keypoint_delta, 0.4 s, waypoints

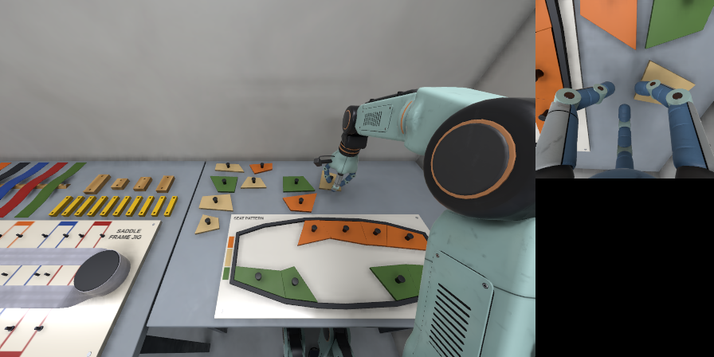R 246 484 441, 0 100 1, 39 -1 92, 31, tips 0 -24 146, 21 12 146, -21 12 146. Base. Head 0 46. Camera 562, 0 72 70, 100 0 0

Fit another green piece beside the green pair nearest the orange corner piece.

R499500500499501496503501504t500499500i501500500m500500500 B502559500
